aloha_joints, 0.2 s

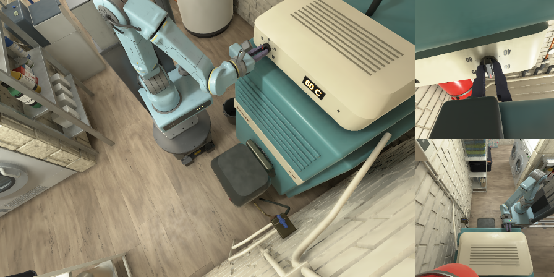R joints -1 11 30 130 88 80 13, 368 350 990, 0 100 0, -100 0 0, 14. Torso joints 304. Base. Camera 755 -17 1507, -40 9 -91, 51 85 -14
[-0.010, 0.187, 0.516, 2.264, 1.531, 1.389, 0.224, 0.20, 0.304, 0.000, 0.000, 0.000]

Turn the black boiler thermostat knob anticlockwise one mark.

[-0.011, 0.178, 0.517, 2.275, 1.536, 1.390, 0.219, 0.20, 0.304, 0.000, 0.000, 0.000]
